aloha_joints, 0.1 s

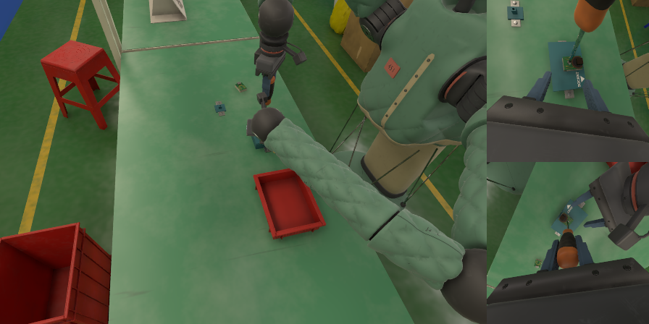R joints 140 28 -128 120 -54 64 113, 611 -50 202, -1 1 -100, 70 71 0, 29. L joints 90 43 -91 116 118 -60 -49, 631 -2 74, -26 -59 -77, -92 40 0, 62. Torso joints 451. Camera 918 559 718, -22 -57 -79, -94 33 2
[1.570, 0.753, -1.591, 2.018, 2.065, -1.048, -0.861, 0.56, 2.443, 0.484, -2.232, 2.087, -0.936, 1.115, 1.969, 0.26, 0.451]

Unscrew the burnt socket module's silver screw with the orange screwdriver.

[1.570, 0.753, -1.590, 2.018, 2.065, -1.048, -0.861, 0.56, 2.421, 0.497, -2.210, 2.091, -0.965, 1.125, 1.886, 0.00, 0.451]
